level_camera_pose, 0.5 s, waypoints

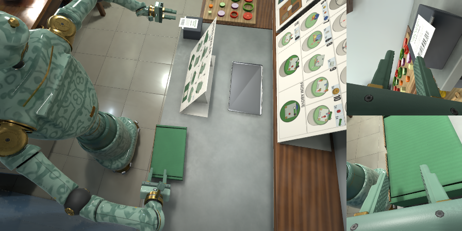R -100 843 75, 2 60 80, 99 12 -11, 47. L -30 859 1012, 98 11 -13, -12 99 0, 31. Base. Camera 975, -4 93 37, 100 4 0
R475711269502560580599512489047 L493715503598511487488599500031 B500500500

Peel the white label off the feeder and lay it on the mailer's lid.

R481702257507567573599501489011 L502725499598507482493600501031
